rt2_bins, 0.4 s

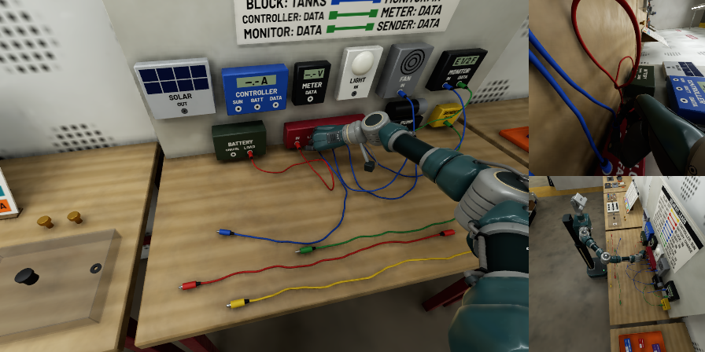R 719 -324 34, 75 1 -66, -1 100 0, 3, tips 18 34 106, 19 58 108, 6 45 62, -10 43 55, -22 42 51. Base. Head -12 45. Camera 133 -22 523, 69 -14 -71, -21 -98 0

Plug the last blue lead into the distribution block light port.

0 132 130 128 128 128 128 255 128 128 128 128 128 128 128 128 128 128 128 128 128 128 128 128 128 128 128 128
